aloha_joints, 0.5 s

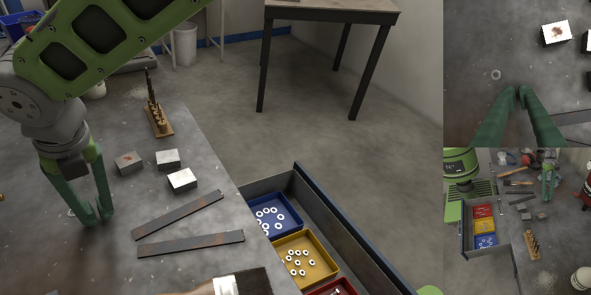R joints -52 65 61 -12 46 52, 589 582 938, 21 3 -98, 13 -99 0, 6. Torso joints 117. Camera 172 505 1413, 69 -31 -66, -40 -92 1
[-0.903, 1.134, 1.063, -0.210, 0.797, 0.914, 0.04, 0.117]

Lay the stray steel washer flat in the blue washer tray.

[-0.897, 1.319, 0.620, -0.176, 1.018, 0.732, 0.13, 0.117]
